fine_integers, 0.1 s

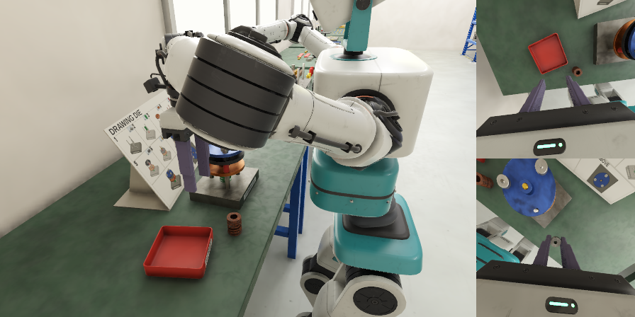R 363 -184 1045, -1 0 -100, 51 -86 0, 25. L 365 239 1066, 0 0 -100, -6 -100 0, 54. Base. Camera 112 724 1394, 28 -84 -47, -96 -29 -5
36260,-18363,104485,30253,8386,-119,2470,36523,23905,106612,-31391,986,24,5423,0,0,0

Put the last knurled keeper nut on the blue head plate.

37611,-13883,105659,29133,11835,4,0,36516,23954,106611,-31405,988,25,5423,0,-4,-1
